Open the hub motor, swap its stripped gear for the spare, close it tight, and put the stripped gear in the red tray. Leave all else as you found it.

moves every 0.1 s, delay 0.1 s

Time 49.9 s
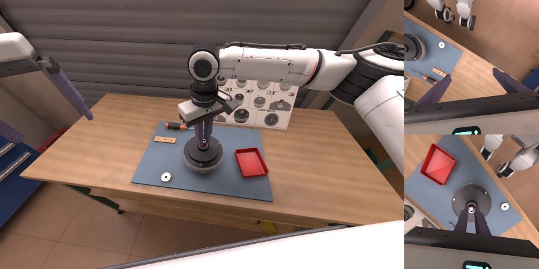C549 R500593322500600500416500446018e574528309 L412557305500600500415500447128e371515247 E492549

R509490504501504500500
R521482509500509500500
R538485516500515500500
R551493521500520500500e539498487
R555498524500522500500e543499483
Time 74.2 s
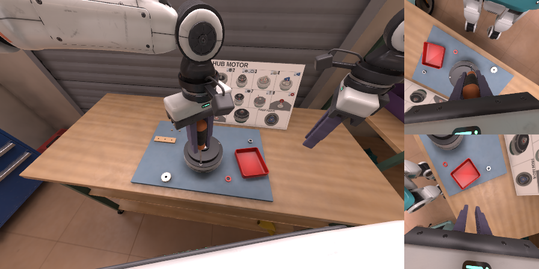C549 R576577309500600500561500579022e631530262 L498578306501600499428500431029e425502285 E492549

L500500500500449501500
L500500500501449501500e506485493
L499500500501448500500
L499500500501451500500e505485492
L499500500500470500500
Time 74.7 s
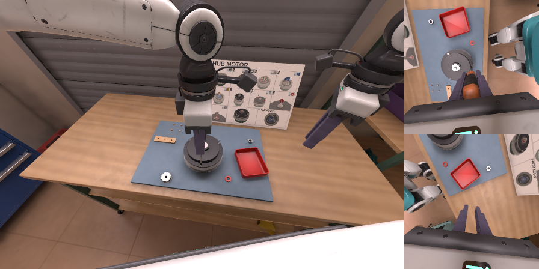C549 R577577309500600500561501579022e631530262 L497578305501600500509500400029e427495282 E492549

L500500501500490501500
hold
hold
L500500500501478500500e504492495
L500501499501456500500
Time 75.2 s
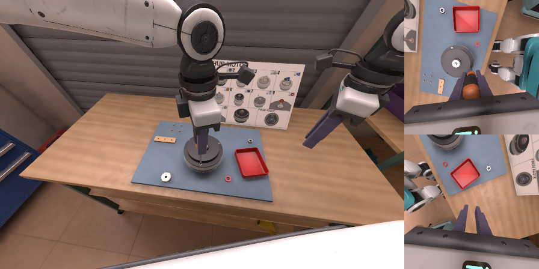C549 R577577309500600500561501579022e631530262 L498578305500600499530499405029e429493281 E492549

L500501499501450501500e510484490
L500501500500449500500
L500501500500448500500e512484489
L501501500500448500500
L501501500500448500500
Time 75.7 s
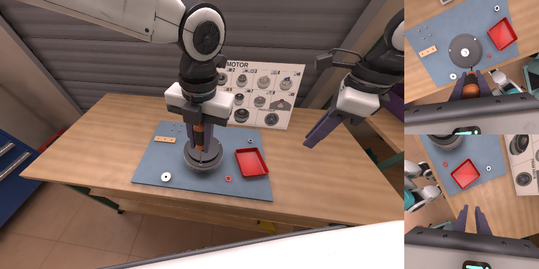C549 R577577309500600500561500579022e631530262 L498578305501600500596500472029e433485275 E492549

L501501500500448500500e509492494
L500501500500448500500e504498498
L500501501500449500500e501501501
L500501501500449500500e501500500
L500501501500452500500e501500500
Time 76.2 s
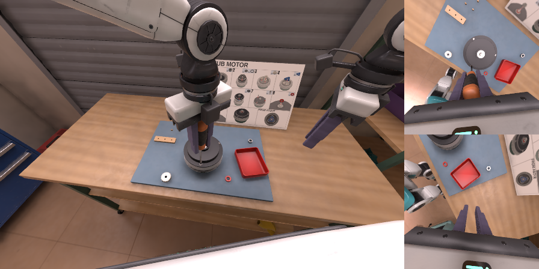C549 R576577309500600500561501579022e631530262 L498578305500600500575500566029e436481273 E492549

L500501500500470500500
hold
hold
hold
L500499500
L500498500500505500500
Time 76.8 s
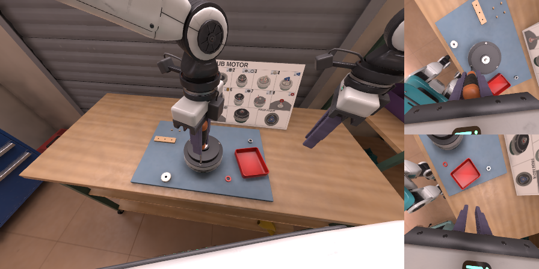C549 R577577309500600500561501579022e631530262 L498578305500600500547500589029e437481272 E492549

L500497500500525500500
L500498500500546500500
L499500500500556500500e487516512
L499500500500558500500
L500500499500557501500e491516511
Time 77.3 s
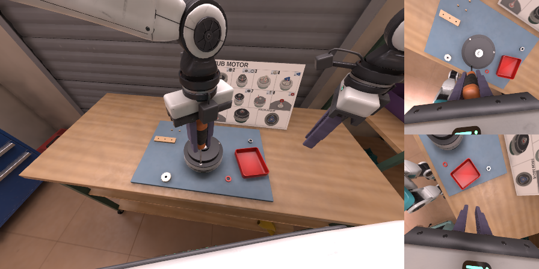C549 R577577309500600500561501579022e631530262 L498577305500600500593500537029e432486276 E492549

L500500499500557501500
L500500500500558500500e492516509
L500500501500558500500
L500500500500557500500e494515508
L500500500500557500500
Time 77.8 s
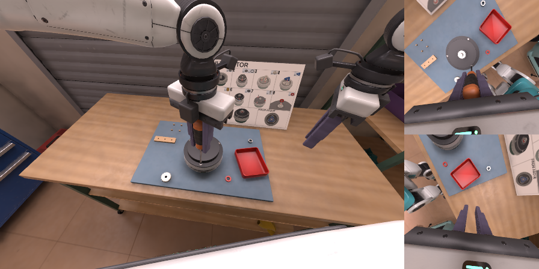C549 R577577309500600500561501579022e631530262 L498577305500600500574500433029e427496282 E492549

L499500500500557501500e496513506
L499500501500557501500
L500500501500558500500e497513505
L500500501500558500500
L500500500500558500500e498511504
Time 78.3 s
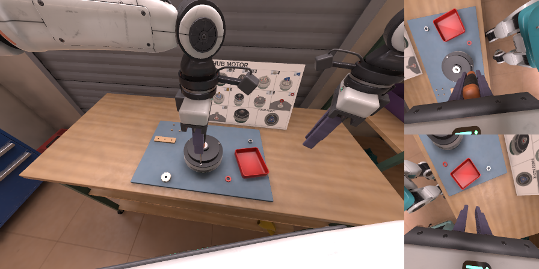C549 R577577309500600500561501579022e631530262 L497577305500600500473500404029e425504286 E492549

L501500500500557500500
L501500500501557500500
L500500500500558500500e499512504
L500500500500558500500
L501500500500558500500e501509503
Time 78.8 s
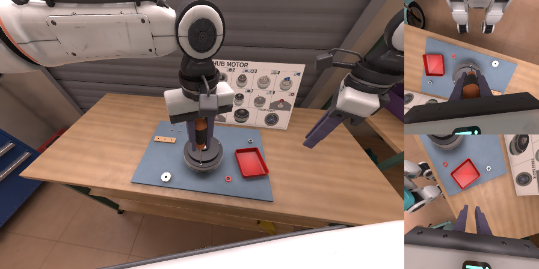C549 R577577309500600500561501579022e631530262 L498577306500600500402500481029e424511288 E492549

L501501500500558500500
L501501500500553500500e501507502
L500502500500533500500
L500502500500507500500
L500501500501477500500
